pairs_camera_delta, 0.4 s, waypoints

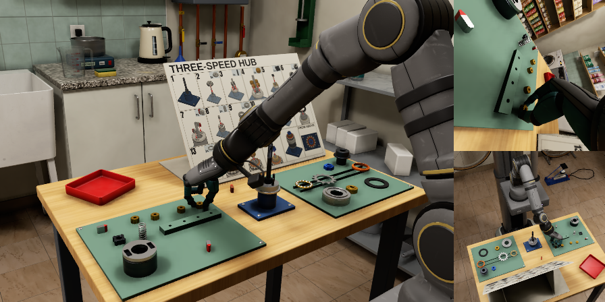R -55 106 868, -5 75 66, -100 0 -8, 4, tips 13 28 105, 13 52 105, 6 37 57. Base. Camera 422, 3 -93 -36

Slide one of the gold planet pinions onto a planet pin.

position x=+38 y=-39 z=-21 rotation rx=-0.2 ry=-4.3 rz=-2.0 grip=-3 thumb thumb_x=+0 thumb_y=+6 thumb_z=-1 index index_x=+1 index_y=-5 index_z=-1 middle middle_x=+0 middle_y=+0 middle_z=+0 | base forward=+0 left=+0 turn_left=+0.0
